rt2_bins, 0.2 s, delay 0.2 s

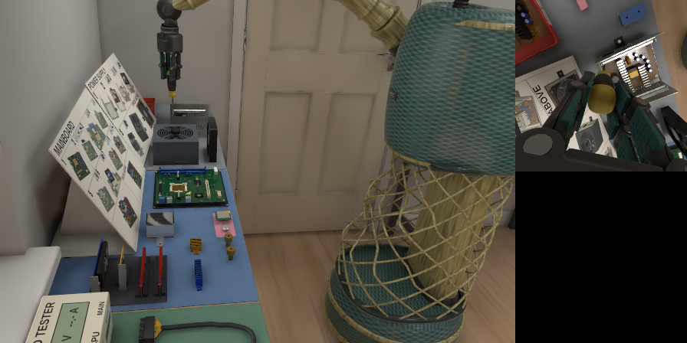R 944 -285 208, 0 0 -100, -80 59 0, 28. Base. Camera 807 1333 638, -12 -88 -45, -99 10 7

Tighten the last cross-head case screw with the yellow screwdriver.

0 127 129 128 129 128 216 252 128 128 128
